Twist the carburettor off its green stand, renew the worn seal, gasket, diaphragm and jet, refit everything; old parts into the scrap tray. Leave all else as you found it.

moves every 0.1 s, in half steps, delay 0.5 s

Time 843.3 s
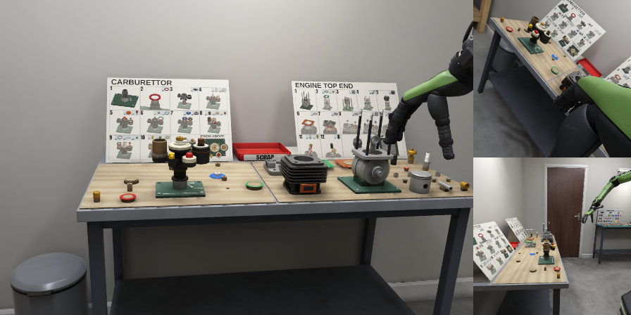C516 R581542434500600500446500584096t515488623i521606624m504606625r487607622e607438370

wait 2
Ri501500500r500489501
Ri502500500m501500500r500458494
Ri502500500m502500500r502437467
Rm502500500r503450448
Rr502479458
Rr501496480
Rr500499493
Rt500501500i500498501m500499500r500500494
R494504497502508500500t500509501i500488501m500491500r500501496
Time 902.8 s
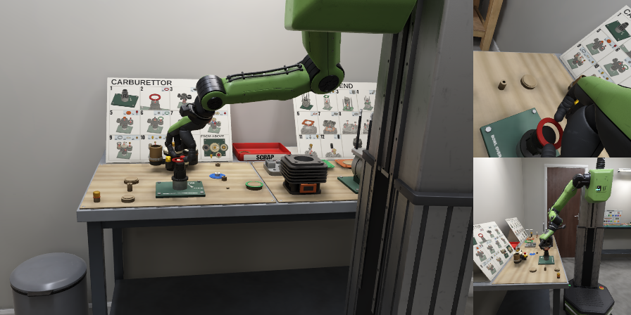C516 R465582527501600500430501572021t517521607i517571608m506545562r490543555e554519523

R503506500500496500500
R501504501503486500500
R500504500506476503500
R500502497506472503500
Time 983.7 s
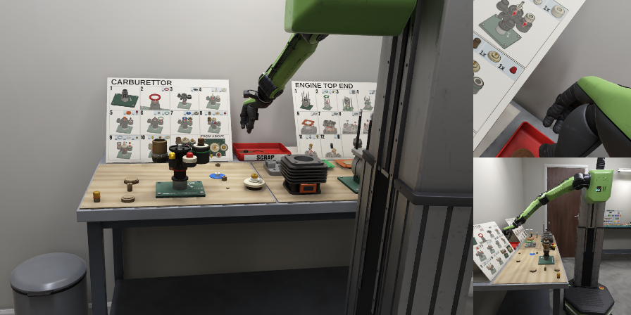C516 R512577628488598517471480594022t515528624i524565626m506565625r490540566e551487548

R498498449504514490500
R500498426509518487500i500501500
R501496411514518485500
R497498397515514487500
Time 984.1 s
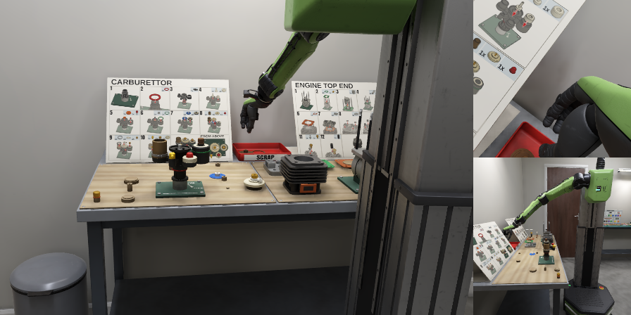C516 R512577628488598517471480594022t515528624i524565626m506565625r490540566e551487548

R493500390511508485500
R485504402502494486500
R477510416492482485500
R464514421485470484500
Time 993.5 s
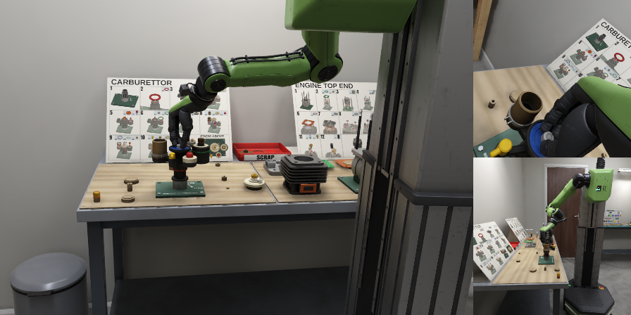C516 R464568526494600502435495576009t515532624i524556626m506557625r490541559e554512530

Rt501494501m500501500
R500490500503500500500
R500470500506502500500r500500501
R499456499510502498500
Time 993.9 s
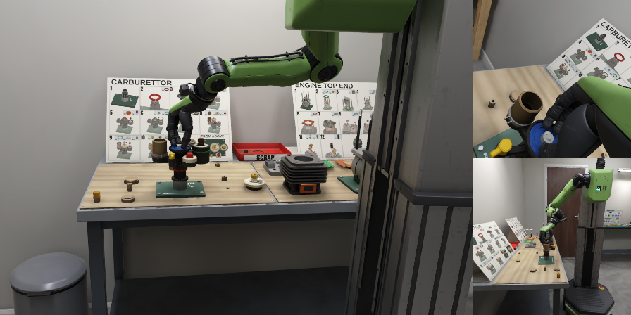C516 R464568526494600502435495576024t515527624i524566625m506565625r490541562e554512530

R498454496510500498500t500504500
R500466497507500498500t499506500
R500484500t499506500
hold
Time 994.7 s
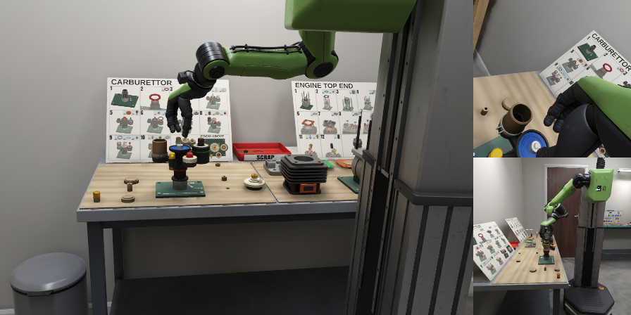C516 R464558526496600508436491576027t515525625i524567625m506566625r490540566e551510533

R576500518497526503500t500479500i500520500m500520500
R594500519497540503500m500514500
R600502519497548503500
R598506517500550503500
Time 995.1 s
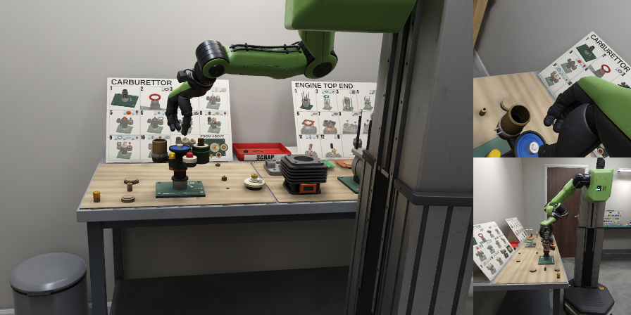C516 R466558527496600508437491577028t515526625i524568625m506568625r490540566e552507535

R596518517500550503500
R590532515499552501500
R576548513497552500500
R563560509497552500500
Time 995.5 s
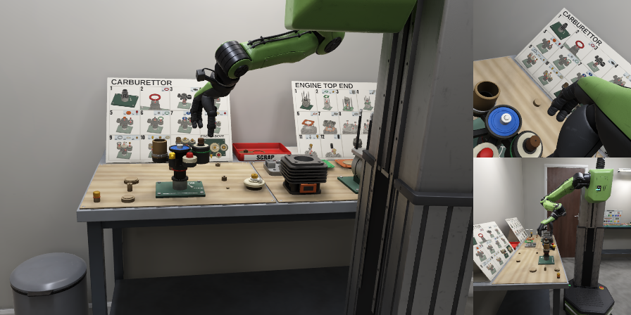C516 R485558531495600507460492591067t515505625i524588625m506588625r490540566e557491544

R551572509497552500500
R543580507497548500500
R531568504499538499500
R523548502499528499500
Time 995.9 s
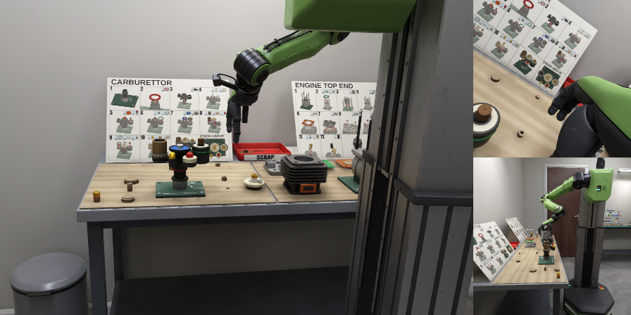C516 R504565535497600507497493600069t515504625i524588625m506588625r490540566e565491541

R513526501500516500500
hold
hold
hold
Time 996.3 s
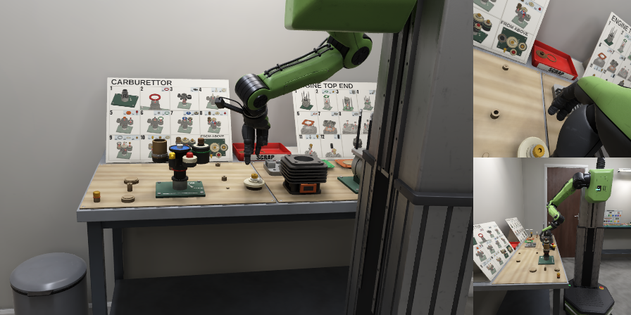C516 R514581536499600506532495594069t515504625i524588625m506588625r490540566e572505528

hold
R500516500497498500500
R500534500493498499500
R500542500493500499500
R500542500493500499500
R500538500494500500500
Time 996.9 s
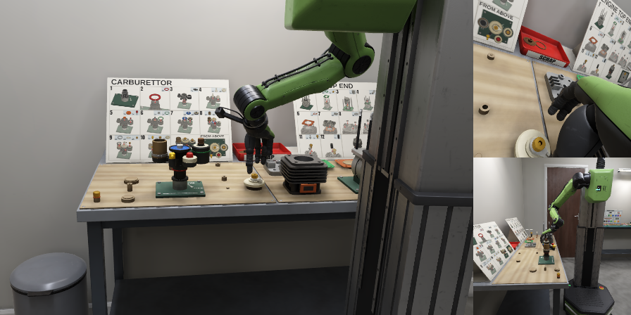C516 R516584536499600506539495592069t515504625i524588625m506588625r490540566e572508525

R499530501496500499500
R500518500497500500500
hold
hold
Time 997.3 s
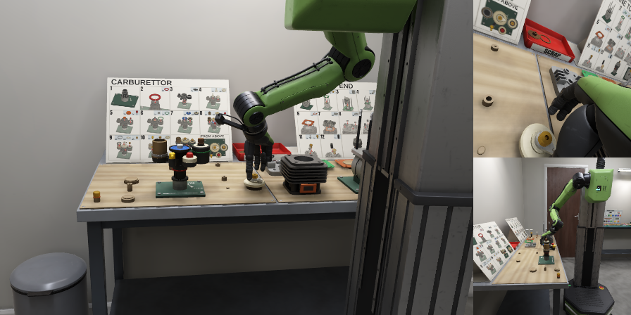C516 R516592536500600502538499592069t515504625i524588625m506588625r490540566e571511522

Rt500502500i500496500m500496500
Rt500503500i500495500m500495500
Ri500495500m500495500
Rt500503500i500495500m500495500
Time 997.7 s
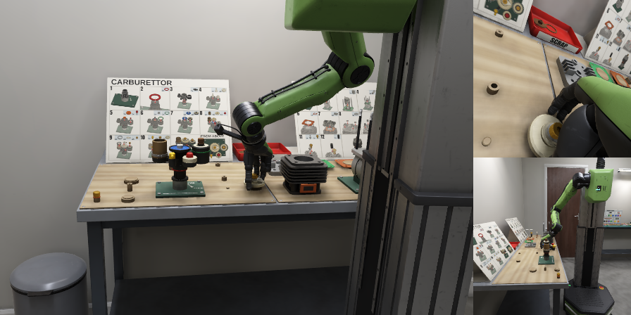C516 R516597536500600499538501592069t515504625i524588625m506588625r490540566e571513520

Rt500503500i500495500m500495500
Rt500503500i500495500m500495500
Rt500503500i500495500m500499500
Rt500504500i500499500m500501500
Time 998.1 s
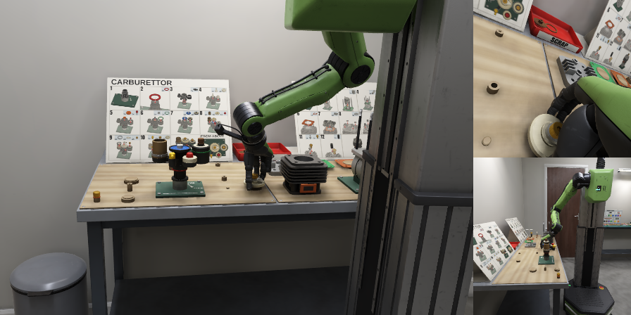C516 R516597536500600499538501592062t515507625i524584625m506584625r490540566e571513520

Rm500501500
Ri500497500m500497500
Rt501511499i499492499m500493499r500501498
Rt502520497i499488498m500489497r500500497
R499498499t502522496i499487498m500488497r500500497
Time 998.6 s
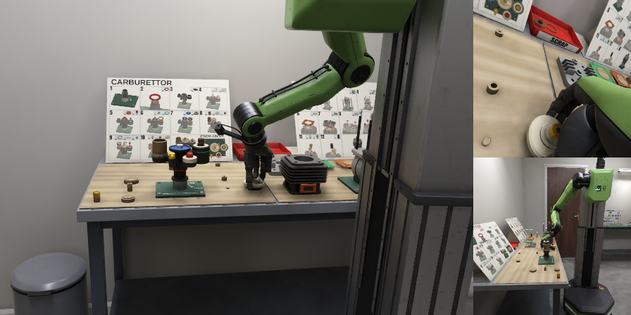C516 R516597536500600499538501592054t515510625i524578626m506580626r490540566e571513520

R499484499503500500500t502524496i499486498m500487497r500500497
R500470497506500500500r500500497
R501466499506500500500i498486498r500500497
R501470499506500500500r500500497
R500482500
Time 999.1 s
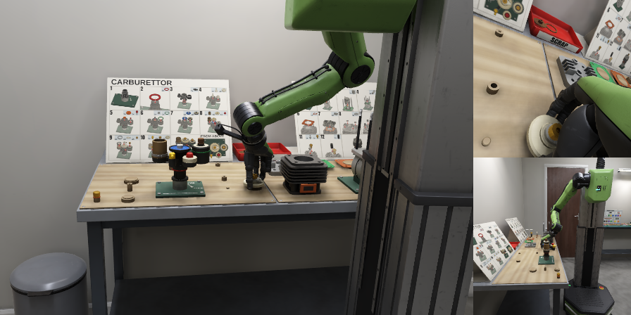C516 R516597536500600499538501592050t515513624i524577625m506579625r490540563e571513520

R500494500m500489498r500501497
hold
hold
R493478496500490500500m500489497r500501499
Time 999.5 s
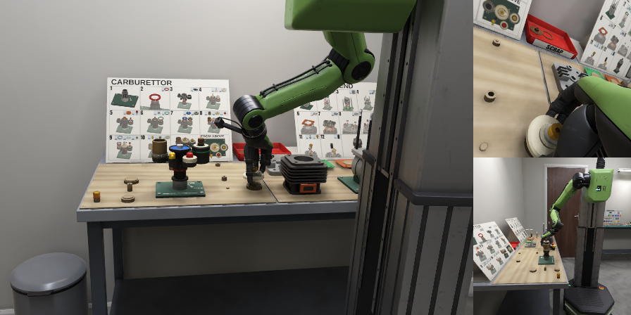C516 R516590536500600502538498592050t515512625i524577626m506578625r490540560e572510523

R484452496501478501500
R476428497504468501500
R469416496504460501500
R462412494507454501500
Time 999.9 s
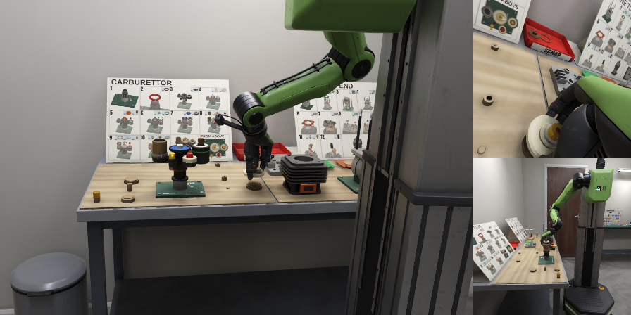C516 R516590536500600503538498592050t515512625i524577626m506578625r490541557e572510523

R454416493507454501500
R437434488506464503500
R422454485504474501500
R410476482501486499500
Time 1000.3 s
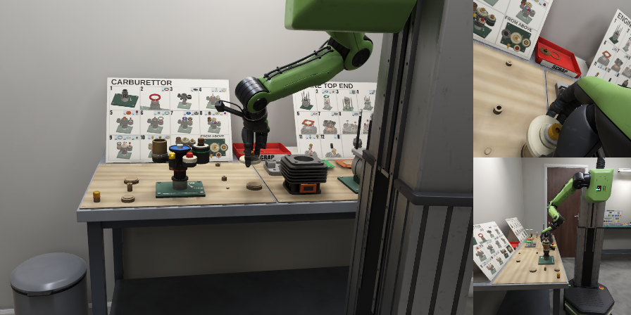C516 R511575536498600505516495599050t515512625i524577626m506578625r490542556e571499533

R406492481497492497500
R400500481493494496500
R402502483493494496500
R412504484491492498500
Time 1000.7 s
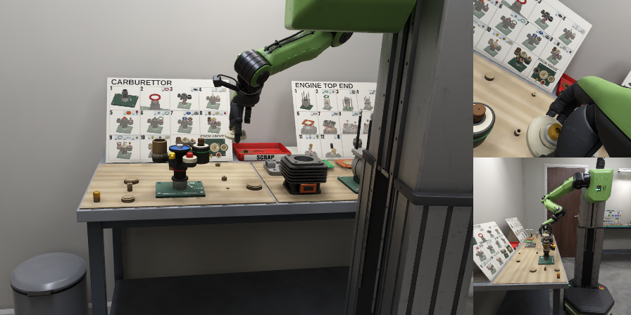C516 R497561533495600509488491599050t515512625i524577626m506578625r490542556e562492542

R426508486491490498500
R452520491494480500500
R477528492497472500500
R496520496499480501500
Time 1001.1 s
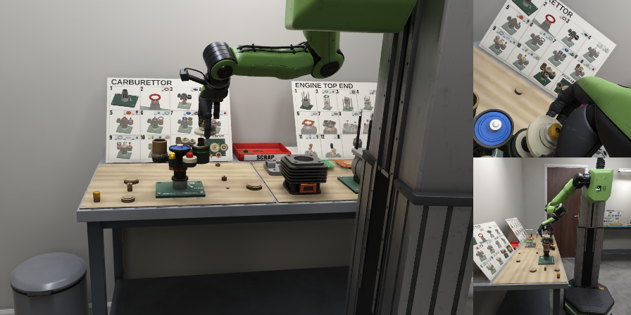C516 R476560529498600504483496598050t515512625i524577626m506578625r490542556e551514529

hold
hold
hold
hold
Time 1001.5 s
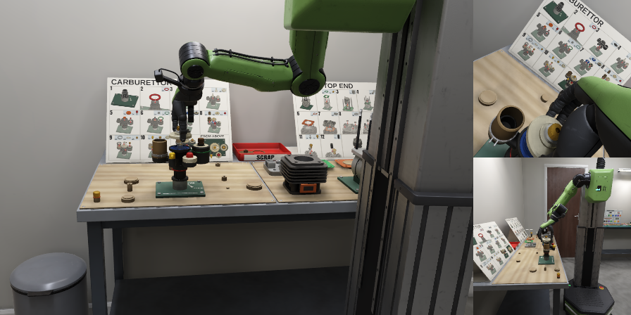C516 R464564527500600499469501595050t515512625i524577626m506578625r490542556e544521523

R500510500500492500500
R500518500500486500500
R500518500500488500500
R501516499499490501500
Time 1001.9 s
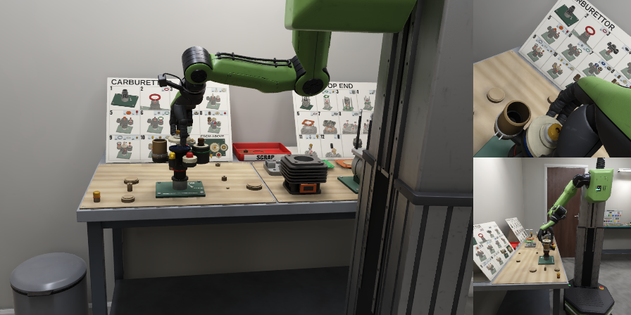C516 R464565527499600499466501594050t515512625i524577626m506578625r490542556e546520523

R501510499
hold
R500500500500500500500
hold
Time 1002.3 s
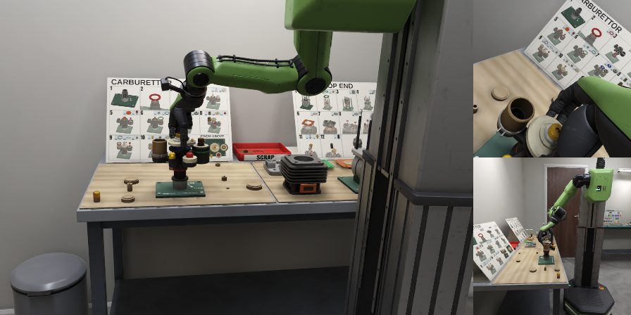C516 R464568527499600498459501591050t515512625i524577626m506578625r490542556e547520524

Rt501518497i499489498m500492498r500501500
Rt500506500i500496500m500497500
Rt500499500i500501500m500501500r500499500
R500500497t500498500i500502500m500502500r500499500
Rt500497500i500504500m500503500
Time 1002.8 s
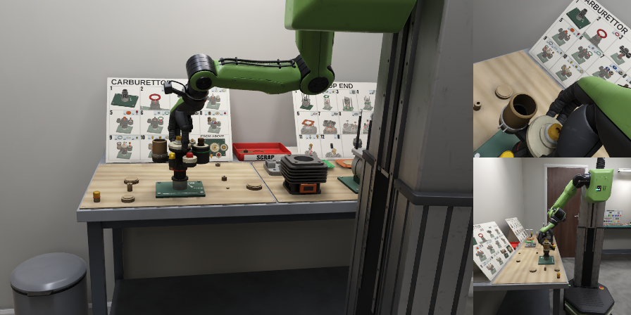C516 R464569527499600498457501590050t514513624i524577626m506578625r490542556e548519524

Rt500496500i500504500m500504500
Rt501495500i499509500m500508500r500499504
R500500500t501498500i499507500m500506500r500499505
Rr500500507
Rr500499506
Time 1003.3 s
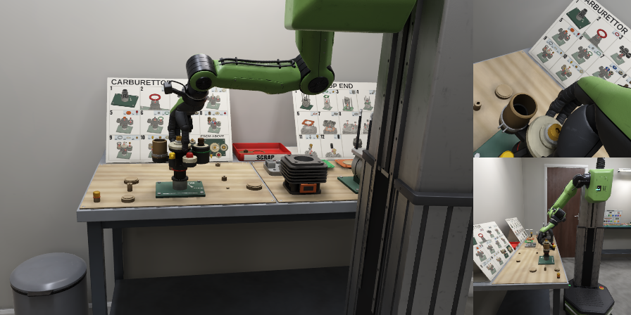C516 R464569527499600498457501590054t514510624i524579626m506580626r490542556e548519524

R500498500
R500488500501500499500r500499502
R499478499504498498500
R500478497504494498500r500500501
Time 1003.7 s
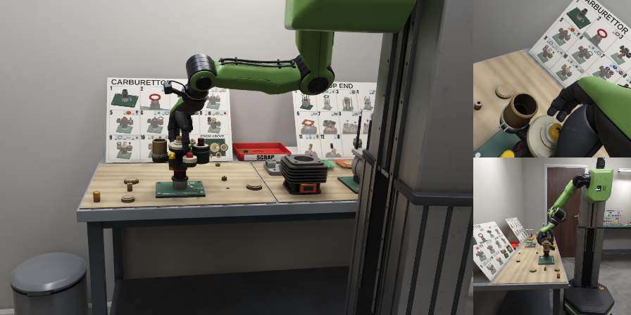C516 R464569527499600498457501590066t515506625i524587626m506587626r490541560e548519524

R500484494504492498500
R501492496
hold
hold
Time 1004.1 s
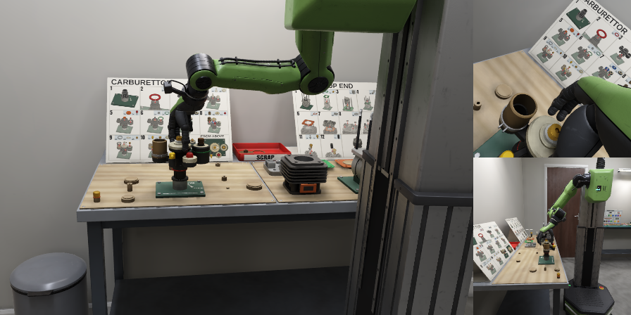C516 R464567527499600499457500590066t515506624i523588626m506588626r490540565e548519525

Rt500504500i500498500m500496500
Rt500512500i500490500m500488500
Rm500488500
Rt500511500i500490500m500489500
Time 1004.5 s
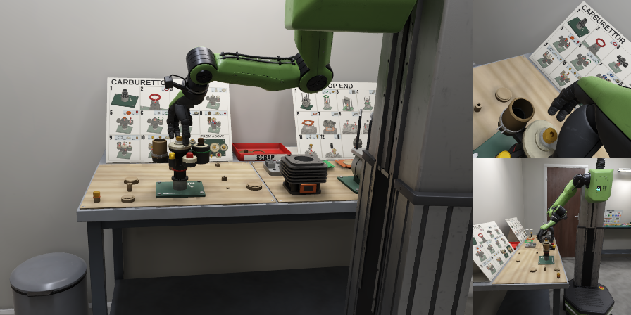C516 R465564526500600501453499588066t515506624i523588626m506588626r490540566e548518525

Rt500503500
Rt500503500i500494500
Rt500499500i500498500
Rt501510498i500494499m500494498r500500499
Rt500502500i500499500m500499500r499500500
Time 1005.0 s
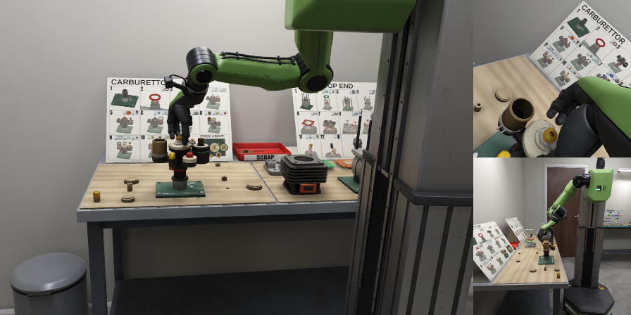C516 R465564526500600501453499588046t515517625i523579626m506576626r490540566e548518525

R500506500500500500500
R500512500i500501500
R500514500497500500500
R500516500m501501500r501500500
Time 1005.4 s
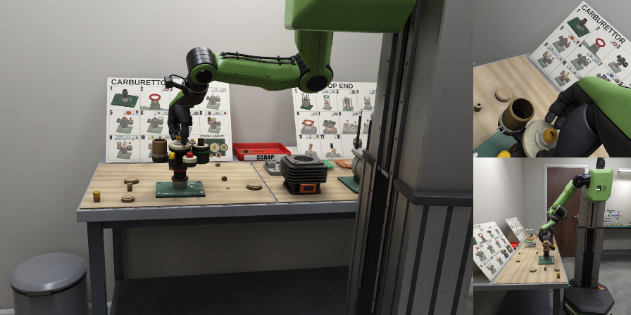C516 R465564526500600501453499588037t515520625i523573626m506572626r490540566e548518525

R500522500
R500526500497500497500m501501501
Rm501501502
hold
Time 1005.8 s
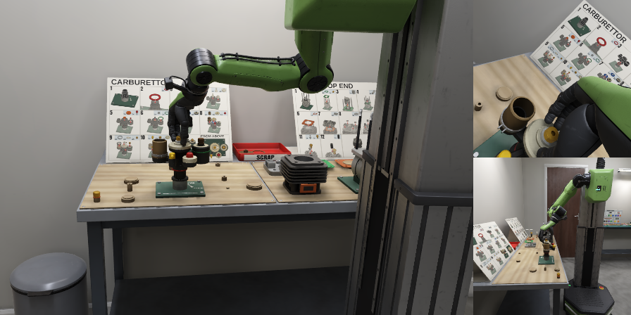C516 R464566526500600501453499588033t515522625i523571626m506570625r489540566e548518525

R500524500i501499500
Ri501499500
Rm501502503
R499514499e504498493
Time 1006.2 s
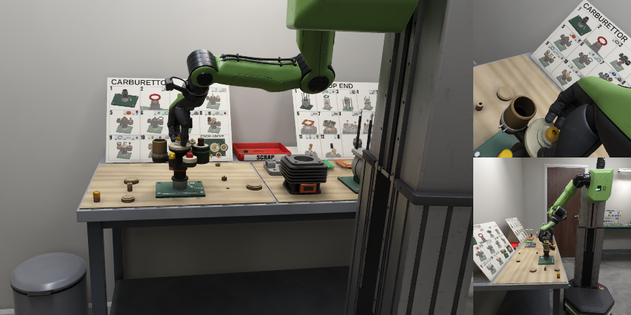C516 R464566526499600500453500588034t515523624i523572625m506571624r490540566e548519525

R499498499e504480493
R499478499t500499500m501503503e505464494
R501462499e504456498
R503460497m499499499e503458500
R501472499e501470499
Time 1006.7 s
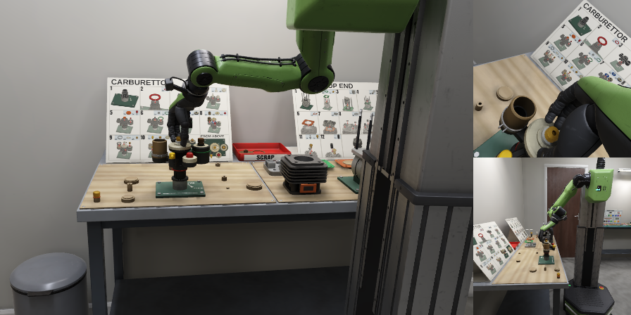C516 R464566526500600500453500588033t515522624i524571625m506570625r490540566e548518525

Ri499500500m499499498
hold
hold
hold
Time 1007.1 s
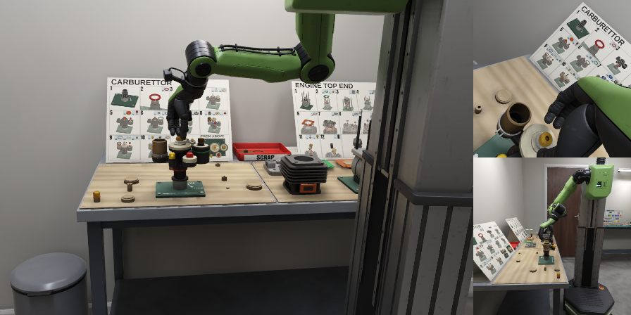C516 R464559526501600499453501588035t515522624i524571625m507573627r490540566e548510524

R516496501501506501500t500502500i500499500m500499500
R533494506501512501500t500506499i500498500m500498500
R547494508501516501500t502526492i499489497m500488496r500500498
R554494509503520500500t500504500i500499500m500498500r499500500
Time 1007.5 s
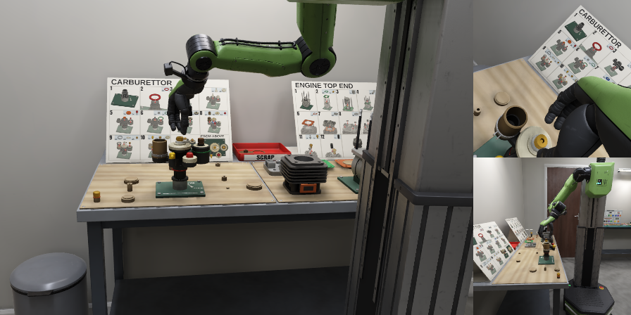C516 R464558526501600499453501588035t515522624i523571625m506572625r490540566e548508524

R547494508503518500500t502520493i499489497m500490496r500500498
R533496506503512500500t499488504i501503502m500503503r500500501
R517498502501506499500m500503502
hold
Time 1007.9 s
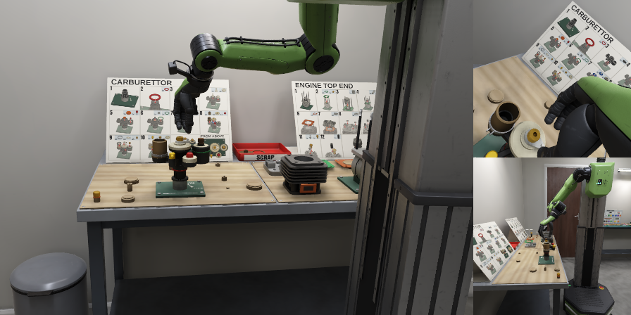C516 R471557527500600500460500592022t515531623i523567624m506568624r490540566e552505527

hold
R499500499500500500500
hold
hold
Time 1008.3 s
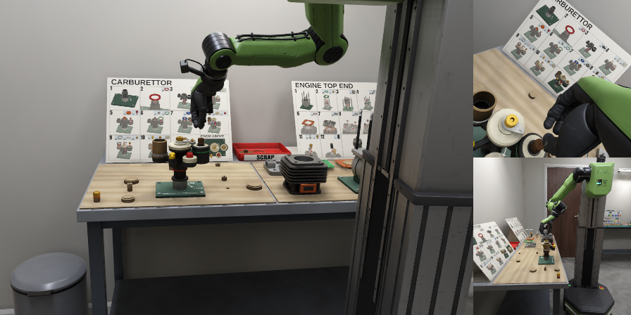C516 R478556529500600501469499595019t515532624i523565625m506566625r490540565e556501530

R500504500497518500500t500501500i500499500m500499500
R499510501496538502500
R497514503494550500500
R497516500496554499500m500499500
R499520499496548499500
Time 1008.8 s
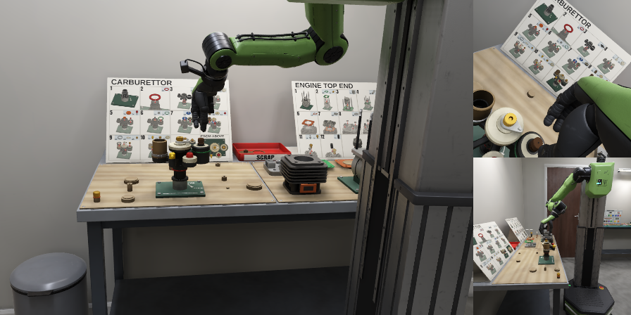C516 R478556529500600501469499595026t515526625i524567626m506567625r490540566e556501530

R499522501497538500500
R500524503497522500500
R501524501
R500516500
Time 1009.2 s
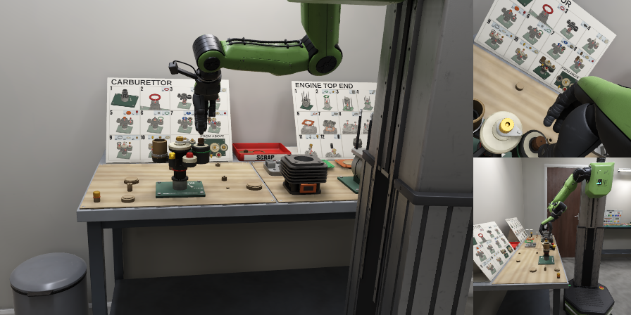C516 R478559529500600497504503600024t515527625i524566626m506566625r490540566e550509522

hold
hold
hold
hold
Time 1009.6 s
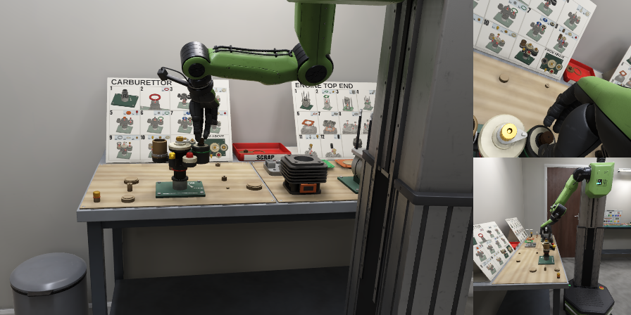C516 R478564529499600495522505597024t515527625i524566626m506566625r490540566e546513518

Rt500505500i500495500m500496500
Rt500506500i500494500m500495500
R501500499500500500500t500506500i500494500m500495500
Rt500506500i500495500m500495500
Rt501508498i499496499m500496499
Rt502518493i498491496m500492496r500500497
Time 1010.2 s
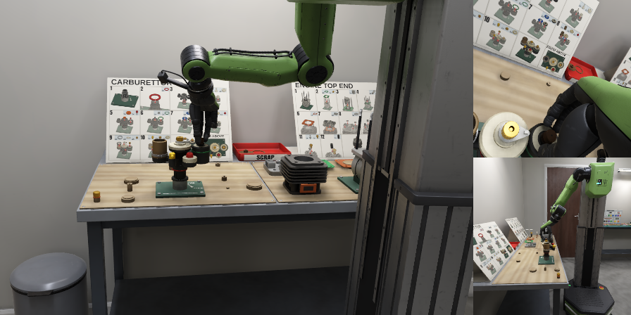C516 R478565529499600495522505597019t515529625i524564626m506564625r490540566e546513518

R500500500500496500500t503525489i498488495m499489494
R500500500500482500500t502521491i498490496r500500497
R500500500500466500500t502525489i498489495m500488494r500500497
R503500500500458500500t502525489i498489496
